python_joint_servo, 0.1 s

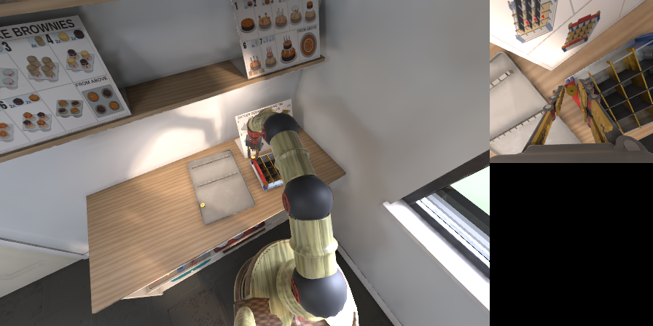R joints -5 52 26 58 0 44 -161, 753 64 905, -1 -1 -100, -23 -97 1, 31. Torso joints 386. Base. Camera 54 186 1865, 56 -5 -83, -9 -100 0
arm.servo_j([-0.089, 0.913, 0.454, 1.013, -0.007, 0.761, -2.818])
arm.gripper.move(0.031)
torso.move(0.386)
base.move(0.000, 0.000, 0.000)

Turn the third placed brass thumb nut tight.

arm.servo_j([-0.087, 0.906, 0.459, 1.020, 0.002, 0.747, -2.828])
arm.gripper.move(0.019)
